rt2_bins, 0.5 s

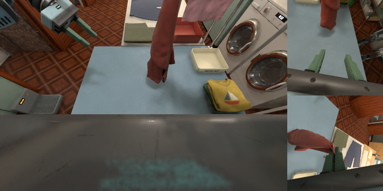R 528 -95 1273, 54 45 -71, 55 45 70, 3. L 535 211 1082, -17 -68 -72, -97 25 0, 50. Base. Head 0 63. Camera 166 0 1317, 45 0 -89, 0 -100 0

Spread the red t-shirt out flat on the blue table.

0 121 131 127 128 129 177 255 128 115 132 115 132 116 140 128 128 128 128 128
